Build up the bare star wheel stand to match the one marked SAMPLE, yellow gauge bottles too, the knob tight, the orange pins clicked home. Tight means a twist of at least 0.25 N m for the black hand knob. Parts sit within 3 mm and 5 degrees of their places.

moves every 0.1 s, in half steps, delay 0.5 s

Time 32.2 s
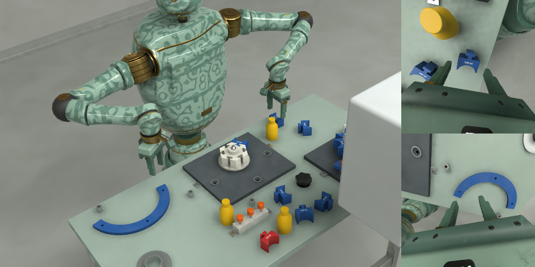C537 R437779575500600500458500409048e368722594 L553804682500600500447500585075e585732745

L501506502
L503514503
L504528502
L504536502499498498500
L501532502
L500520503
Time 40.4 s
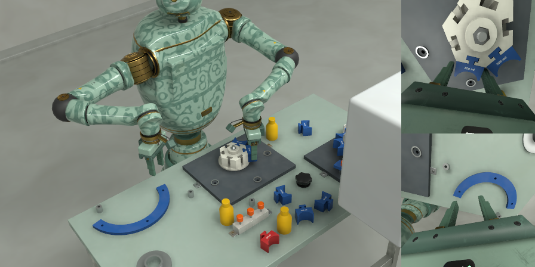C537 R437779575499600500458500409048e368722594 L523805621500600500488500599064e561739681

L558430545500504500500
L582456564500504500500
L599480575503506500500
L606494580503506500500
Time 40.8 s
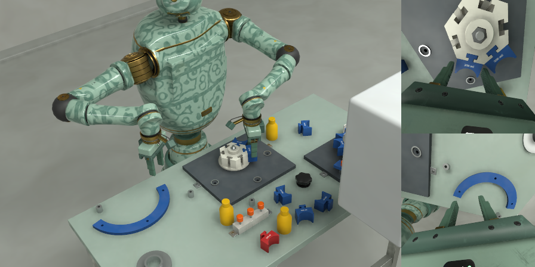C537 R437779575499600500458500409048e368722594 L523798621500600499488500599064e563733682

L606498580502506499500
L607502582502506499500
L607512582503506500500
L606534580501504502500
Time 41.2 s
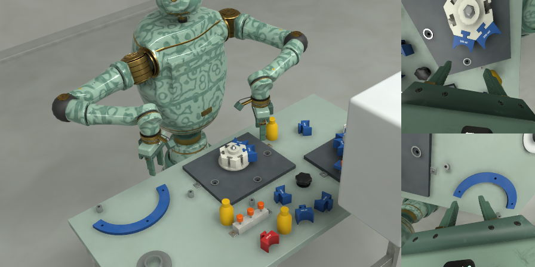C537 R437779575500600501458500409048e368722594 L537786631500600499491501600075e575727697

L598554574500504500500
L582570561500504497500
L559574544
L531556524500502500500
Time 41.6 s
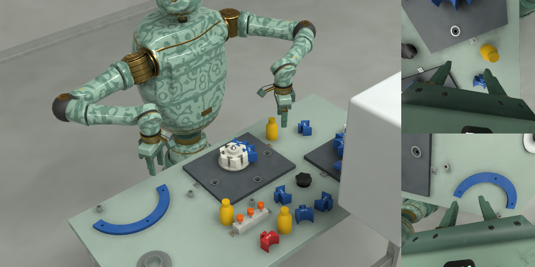C537 R437779575500600501458500409048e368722594 L559786648500600499495501600075e584728719

L511530509
L501512502
hold
hold
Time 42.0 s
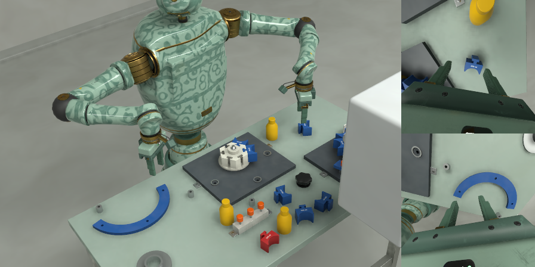C537 R437779575500600500458500409048e368722594 L578798663500600500498500600075e585736735

hold
hold
L501506502
L502514506500498497500
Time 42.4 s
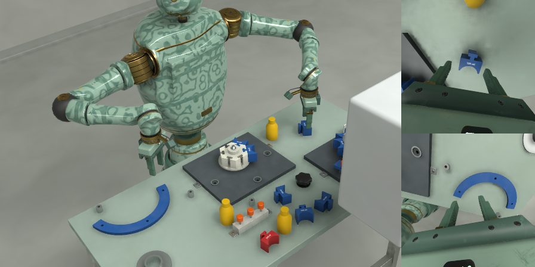C537 R437779575499600500458500409048e368722594 L581804665500600500499500600075e584738736

L505526509
L507534508500498497500
L504530505500498500500
L500520503
L498510501
L500504500500500500460
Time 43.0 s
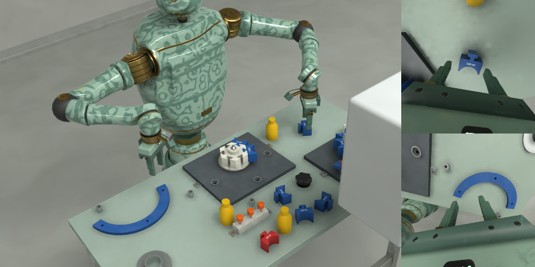C537 R437779575499600500458500409048e368722594 L582806665501600500498500600075e584739736

L500500500500500500460
L500500500500500500460
L500500500500500500490
L500498500500500500490
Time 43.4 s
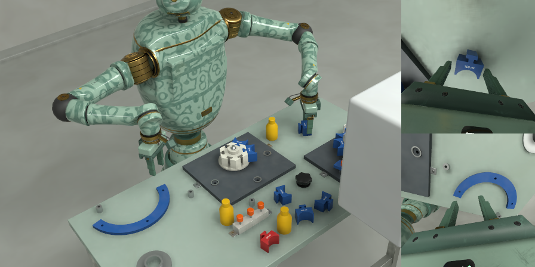C537 R437779575499600500458500409048e368722594 L582812666501600500497500600075e583741736

L498492501500500500490
L497482500500498500500
L486458496500490500500
L468434491500478500500
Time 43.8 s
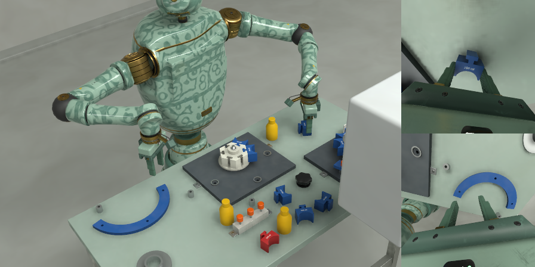C537 R437779575499600500458500409048e368722594 L582812666501600500497500600054e583742736

L439414478502458499500
L410404469503438500500
L391406462501424502500
L384414460501418502500
L383438459501416502500
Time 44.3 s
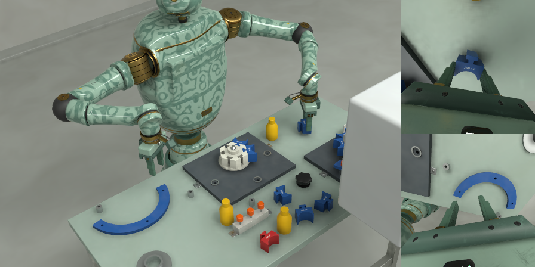C537 R437779575499600500458500409048e368722594 L580806666501600500492500600054e584738736

L384462460501416502500
L383482459501416502500
L383494459501416502500
L381500457500418500500
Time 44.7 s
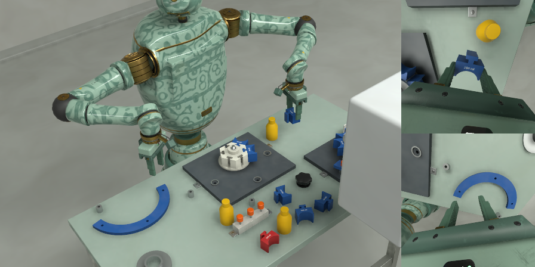C537 R437779575499600500458500409048e368722594 L561787658502600500448501585054e585725724

L381500457500418500500
L381498457498416501500
L384500460498416501500
L391512462498422501500e416480421
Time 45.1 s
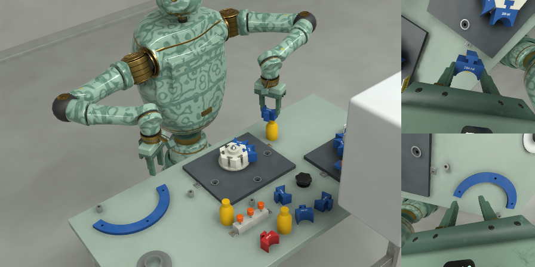C537 R437779575499600500458500409048e368722594 L540780650502600500412501547054e581716708

L406526465498434501500e425500435
L437544475497454500500
L465556488497476500500
L485548495498490501500
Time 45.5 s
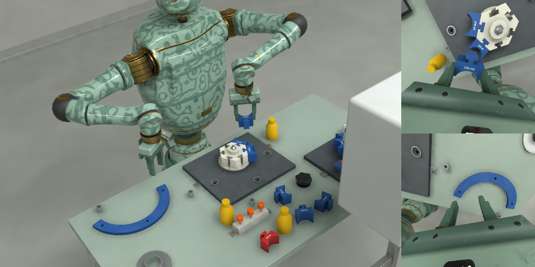C537 R437779575499600500458500409048e368722594 L512780640501600501402501481054e562705682

L496530498
L498514501
hold
L498500501
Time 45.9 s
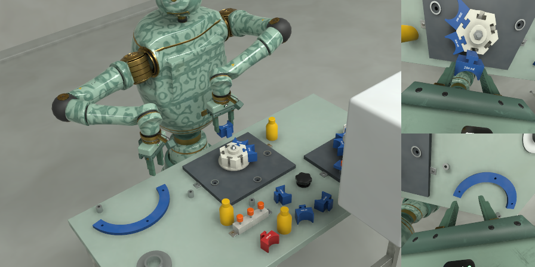C537 R436779575499600500458500409048e368722594 L495787634501600501418502443054e550707671

L500500500
hold
hold
hold
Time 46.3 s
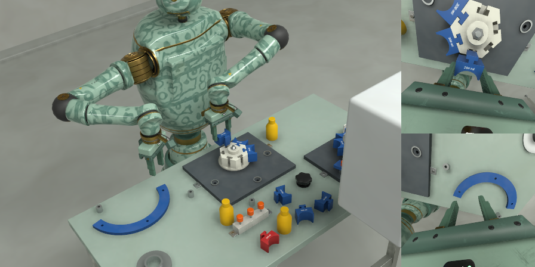C537 R437779575499600500458500409048e368722594 L494793633501600500419501441054e549710670

L500500500498500501500
L499500498497500500500
L499504498496502498500
L499508498
L500510500
L500508500
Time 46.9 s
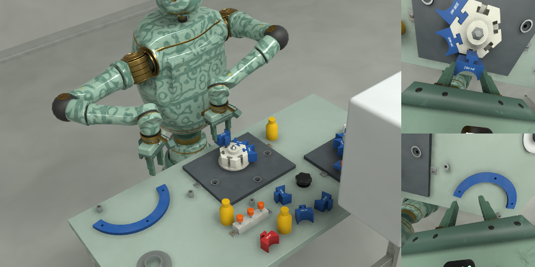C537 R437779575499600500458500409048e368722594 L494793633500600500419500441054e549711671

L500510500
L500510500
L501510502
L501510502
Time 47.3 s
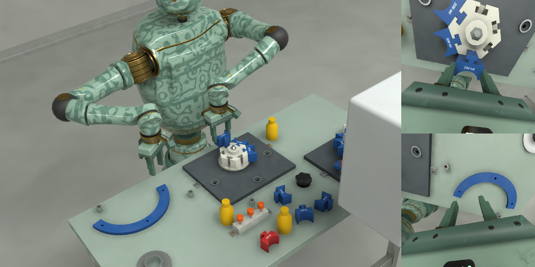C537 R437779575499600500458500409048e368722594 L494795633501600499419500441054e549711670

L500510500
L500510500
L500510500
L500510500
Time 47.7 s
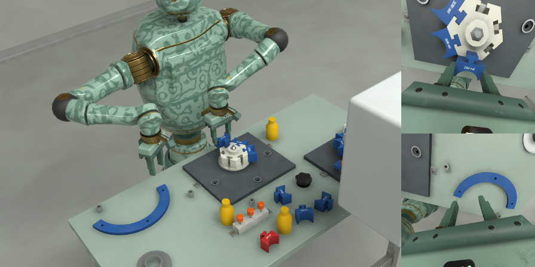C537 R437779575499600500458500409048e368722594 L494797633501600499419500441054e549713670

L500510500
L500510500
L500510500
L500510500
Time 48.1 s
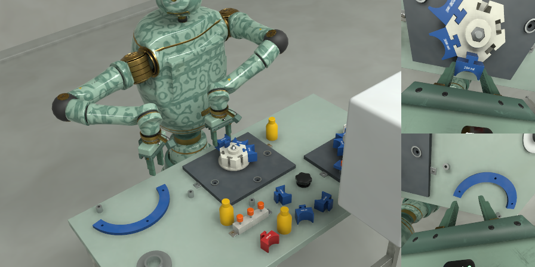C537 R437779575499600500458500409048e368722594 L494799633501600499419500441054e549715670

L500510500
L500510500
L500510500
L500510500498500501500
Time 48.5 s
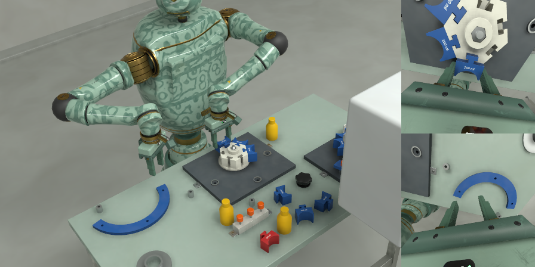C537 R437779575499600500458500409048e368722594 L494802633501600499419500441054e548716669

L500508500
L500500500500500500500
hold
hold
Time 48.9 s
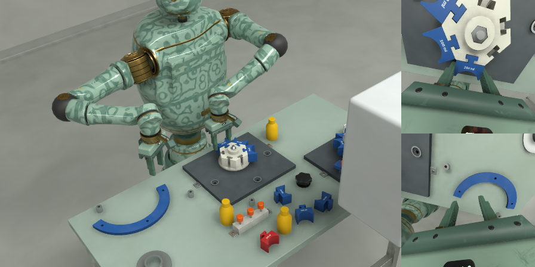C537 R437779575499600500458500409048e368722594 L494804633501600499419500441054e548718669

hold
hold
hold
L501500502500500500510
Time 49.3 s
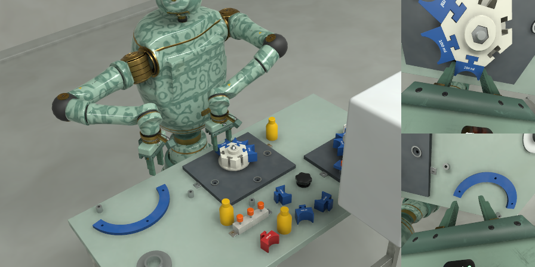C537 R437779575499600500458500409048e368722594 L494805633501600499419500441054e548718669

hold
R500498500500500500494
R504494502 L498494501
R508484503 L498486501
R524486506500498500500 L501464504
R542496509500496500500 L507438508
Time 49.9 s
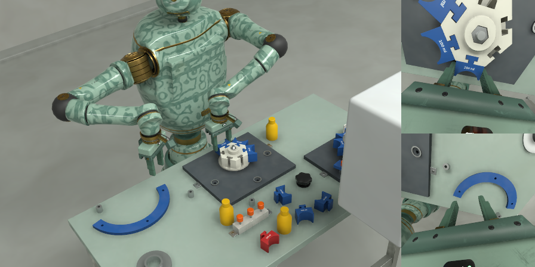C537 R437779575499600500458500409048e368722594 L494805633501600499419500441064e548718669

R556520513500494500500 L525418523
R564546513499492498500 L549408545
R568572515499492498500 L573418566
R570592517500494497500 L590438580
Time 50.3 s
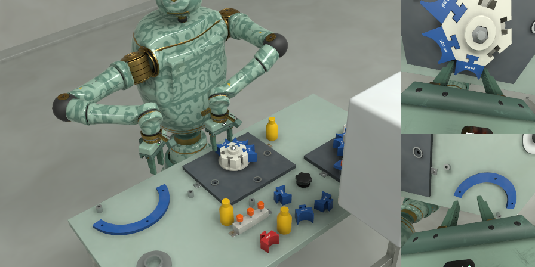C537 R437778575499600500458500409042e368721594 L494803633501600499419500441064e548717669

R560600514500494497500 L597464588e587478610
R547596512e560522475 L597486591503500500500
R529574509499496498500 L598498592
R512542505 L598500592503500500500
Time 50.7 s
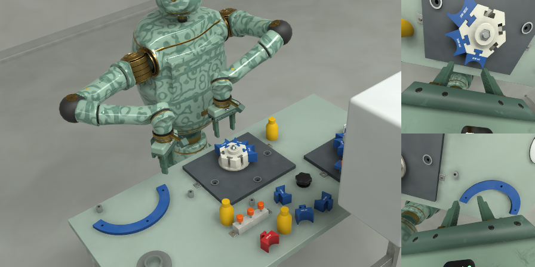C537 R450783577499600500463500407042e382719584 L501785639501600498419499441064e559701680

R503520503 L597500591
R500508500 L597500591503500500500
L598502590
L598502590
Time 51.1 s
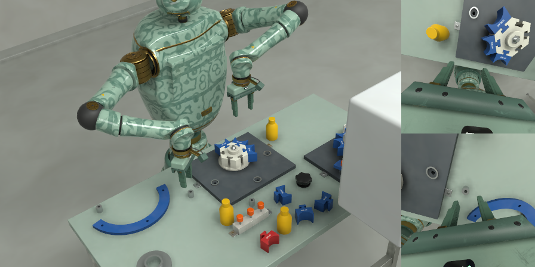C537 R461802579499600500465500406042e393723579 L519779655500600498419499441064e572699698

R498500501 L598500590
L598500590
L598500590502500499500
L598500590
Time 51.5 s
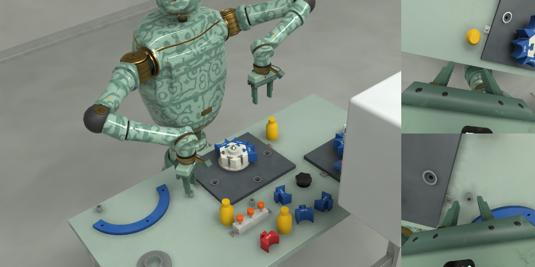C537 R462808580500600500467500406042e397725578 L542779676500600498419499441064e584704737

L596502587
L589502579
L566502562
L541502539
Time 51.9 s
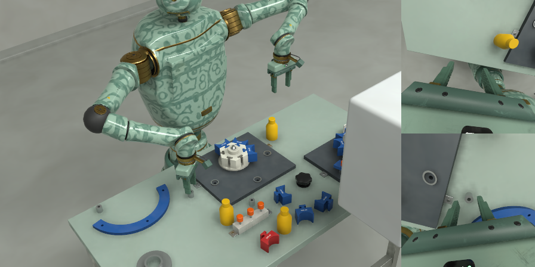C537 R462808580500600500467500406042e396725578 L563779695500600499419499441064e578714769

L518500518
L507500508
L501500502
L500500500500500500500
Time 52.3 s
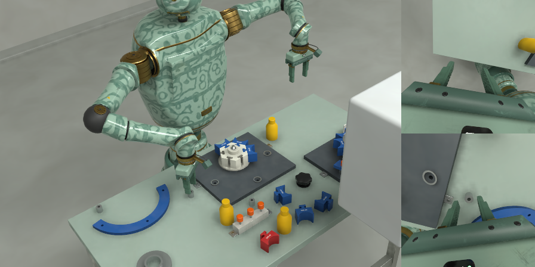C537 R462808580500600500467500406042e396725578 L582779712499600499419499441064e569722785

hold
hold
R500502500
R499508498
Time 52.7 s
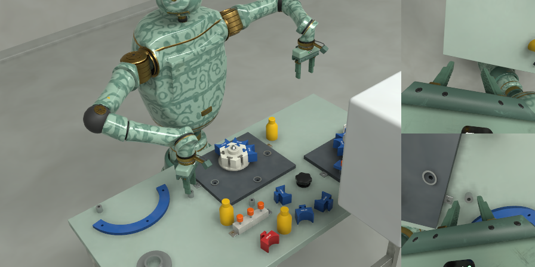C537 R462808580500600500466499406042e396725578 L586779716500600500419500441064e568723786

R499520498502502499500
R497530500
R499528498
R499520498
R500512500
R498506501500500500460
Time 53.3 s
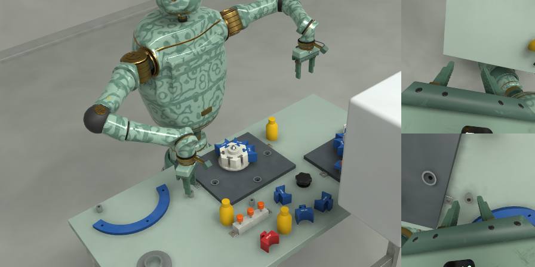C537 R462809580500600500466499406042e397725578 L586779716500600500419500441064e568723786

R498502501500500500460
R500500500500500500460
R500500500500500500479
hold
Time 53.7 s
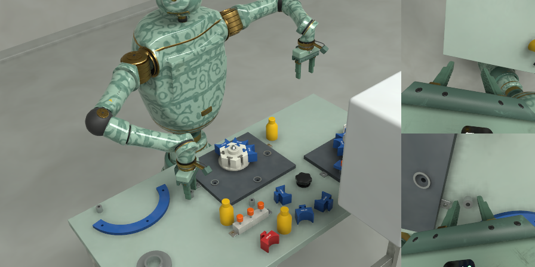C537 R462815579500600500466500406042e398728578 L586779716500600500419500441064e568723786

R500494500
R501486502
R512468508
R530448516
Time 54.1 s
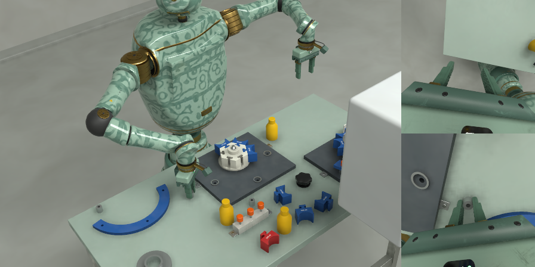C537 R462815579500600500466500406021e398728578 L586779716500600500419500441064e568723786

R557448530
R582466540
R585486543
R571498536e581496493
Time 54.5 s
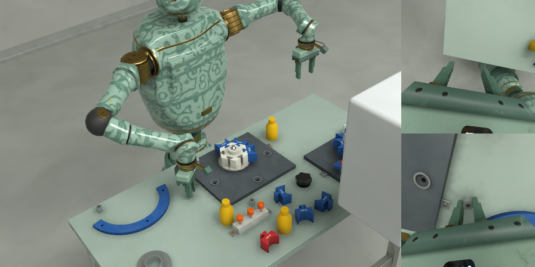C537 R463812580500600500466500406021e398727578 L586779716500600500419500441064e568723786

R545508525e553498497
R519516510
R503516503
R500510500
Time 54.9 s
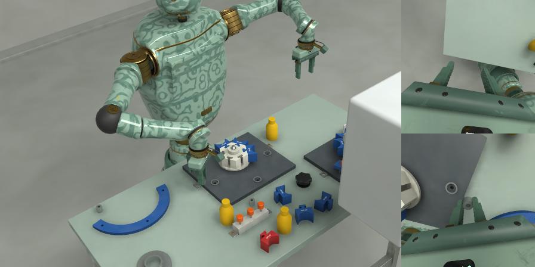C537 R478805587500600500466500406021e412724575 L586779716500600500419500441064e568723786

hold
hold
hold
hold
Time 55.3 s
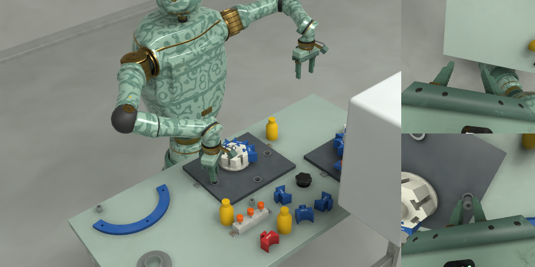C537 R484807590500600500466500406021e420725575 L586779716500600500419500441064e568723786

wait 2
R498500501
R498502501
R498506501
R500510503
R500512503
R500510500
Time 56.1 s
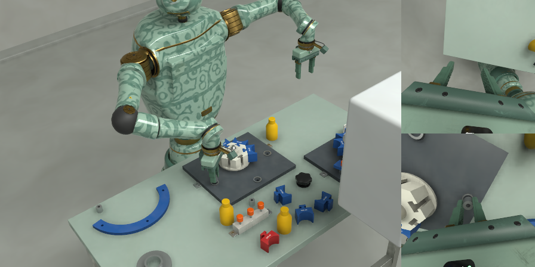C537 R484808590500600500466500406021e420725575 L586779716500600500419500441064e568723786

R499510498
R500508500
hold
R498504501
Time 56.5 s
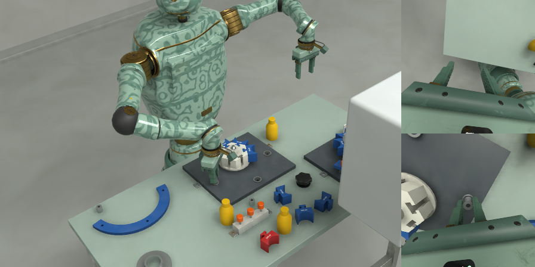C537 R484810590500600500466500406021e420726575 L586779716500600500419500441064e568723786

R500500500
hold
hold
hold
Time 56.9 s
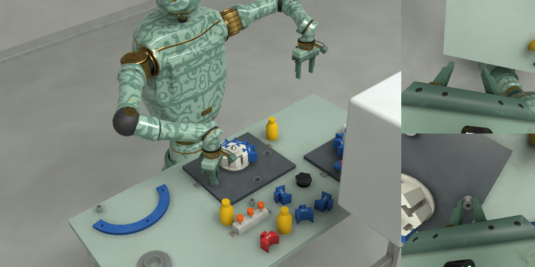C537 R484811590500600500466500406021e420727575 L586779716500600500419500441064e568723786

hold
hold
R498500501500500500510
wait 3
R500494500
R500486500
R500474500
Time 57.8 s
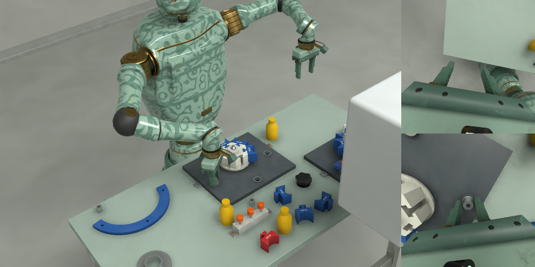C537 R484811590500600500466500406031e420727575 L586779716500600500419500441064e568723786

R503456497
R516452488500500500511
R539466472
R562484452
R583494437
